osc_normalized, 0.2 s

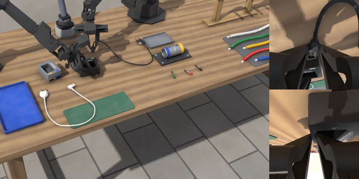R 351 -63 848, 20 69 -70, -96 29 0, 7. L 241 18 854, 26 -9 -96, 53 84 7, 18. Camera 1464 -692 1910, -57 46 -68, 58 82 6

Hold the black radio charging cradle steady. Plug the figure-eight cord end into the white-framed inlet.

[0.000, 0.000, 0.000, 0.000, 0.000, 0.000, 1.00, -0.013, -0.057, -0.063, -0.132, -0.035, 0.359, 0.77]
